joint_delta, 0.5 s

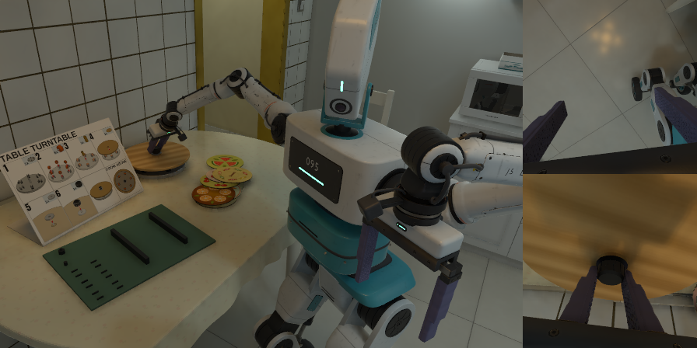R joints 13 104 -56 64 90 -32 55, 272 -891 83, 17 -58 -80, 96 28 0, 35. L joints 24 126 2 118 133 -98 24, 270 386 343, 0 0 -100, 0 -100 0, 128. Torso joints 307. Base. Camera 717 690 820, -47 -75 -47, -86 51 5

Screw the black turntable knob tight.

R508469534442499482452489 L499500500500500501500500 B500500500
